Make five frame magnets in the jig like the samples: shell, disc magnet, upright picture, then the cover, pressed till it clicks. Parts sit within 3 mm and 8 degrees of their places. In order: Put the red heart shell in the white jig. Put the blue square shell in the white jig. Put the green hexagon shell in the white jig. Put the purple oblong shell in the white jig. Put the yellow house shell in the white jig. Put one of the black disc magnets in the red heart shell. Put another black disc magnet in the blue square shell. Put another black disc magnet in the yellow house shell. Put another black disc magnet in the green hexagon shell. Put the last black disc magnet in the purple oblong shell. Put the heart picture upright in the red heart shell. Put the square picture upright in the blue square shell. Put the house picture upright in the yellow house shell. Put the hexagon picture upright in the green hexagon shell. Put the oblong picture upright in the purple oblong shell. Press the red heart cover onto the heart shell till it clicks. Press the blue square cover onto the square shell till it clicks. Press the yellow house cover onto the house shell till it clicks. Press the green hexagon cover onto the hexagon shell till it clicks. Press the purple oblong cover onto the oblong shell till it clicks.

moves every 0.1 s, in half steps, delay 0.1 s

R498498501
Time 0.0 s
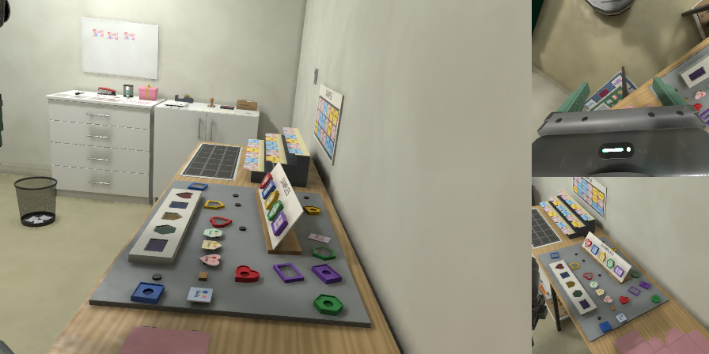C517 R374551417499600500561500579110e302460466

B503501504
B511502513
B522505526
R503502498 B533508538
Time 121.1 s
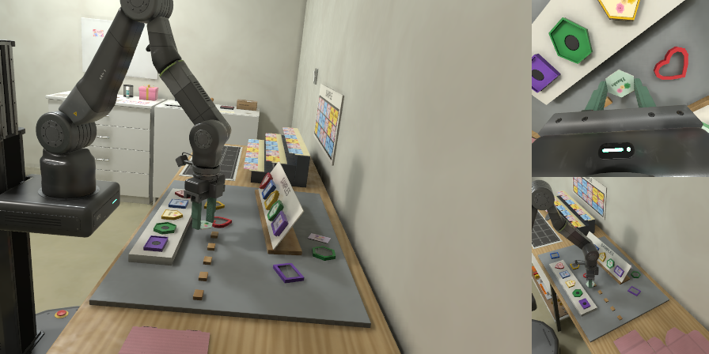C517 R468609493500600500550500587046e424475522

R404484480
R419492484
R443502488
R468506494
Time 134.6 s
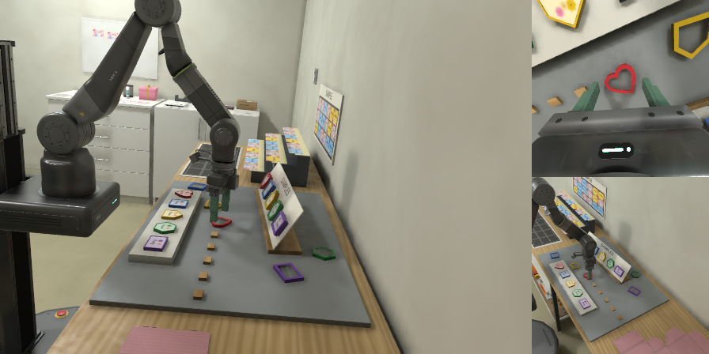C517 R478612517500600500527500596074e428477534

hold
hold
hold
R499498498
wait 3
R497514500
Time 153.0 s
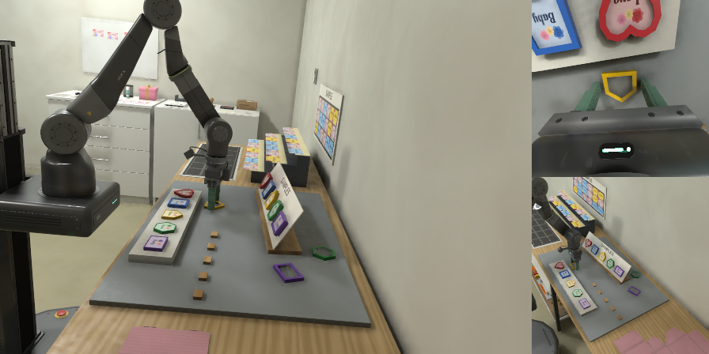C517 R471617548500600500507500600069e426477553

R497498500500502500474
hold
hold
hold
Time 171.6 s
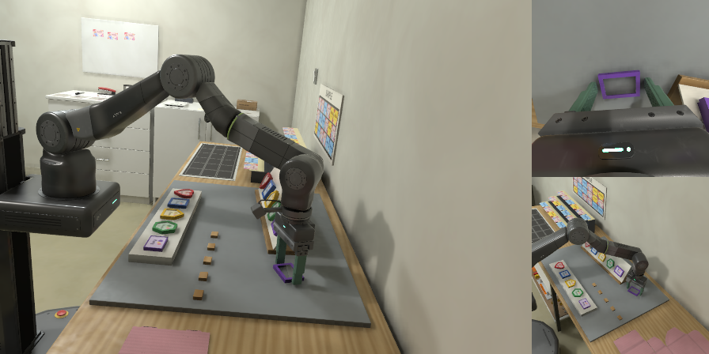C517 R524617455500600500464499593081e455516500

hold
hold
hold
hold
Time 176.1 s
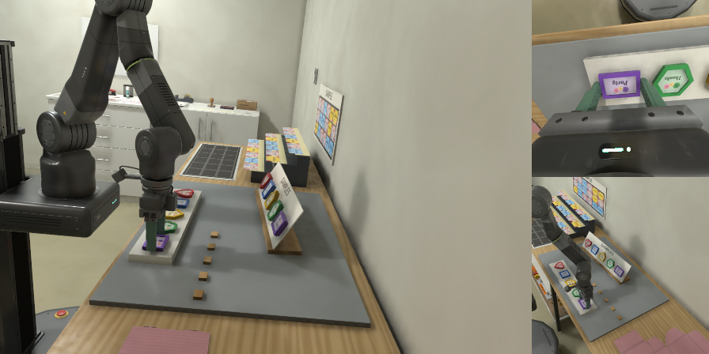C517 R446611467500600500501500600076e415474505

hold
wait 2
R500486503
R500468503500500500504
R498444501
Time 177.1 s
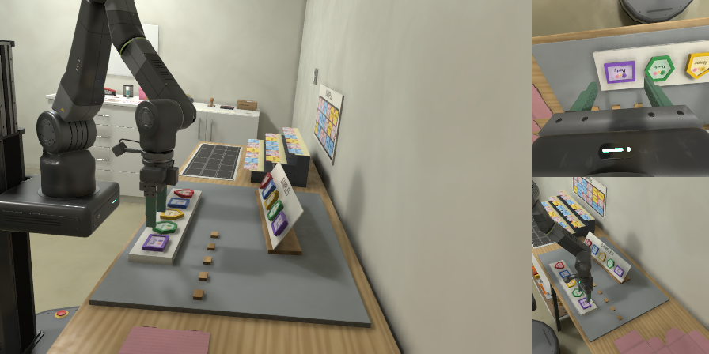C517 R446594467500600500501500600080e404467511

R498460501
R501482502
R501494502
hold
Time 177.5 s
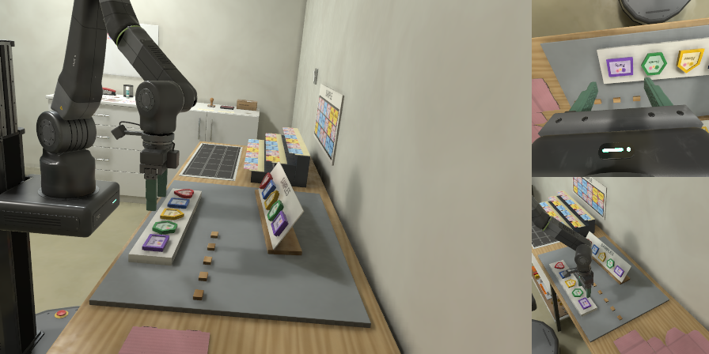C517 R446586467500600500501500600080e398464515

hold
hold
hold
R498500501
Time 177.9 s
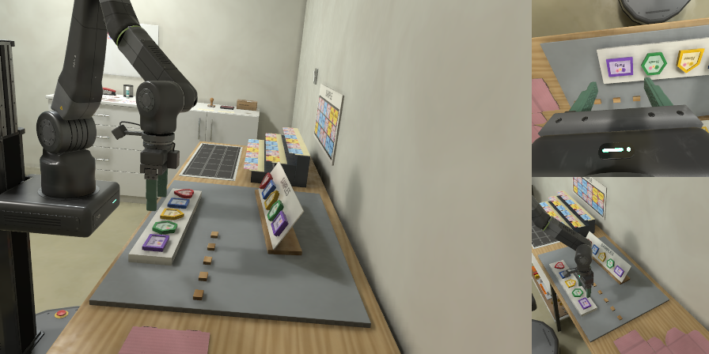C517 R446586467500600500501500600080e399464515

hold
R498500501
hold
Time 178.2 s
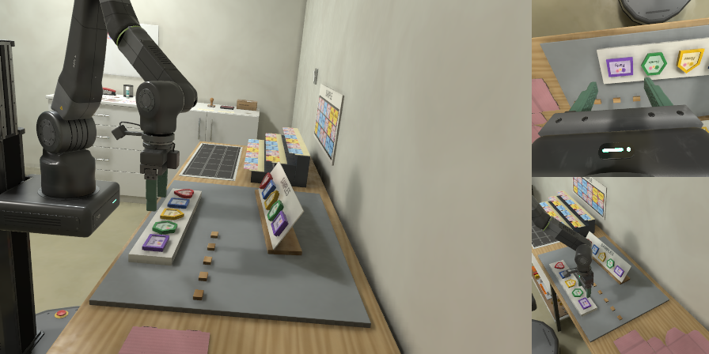C517 R446586467500600500501500600080e399464515

hold
hold
hold
hold
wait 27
done
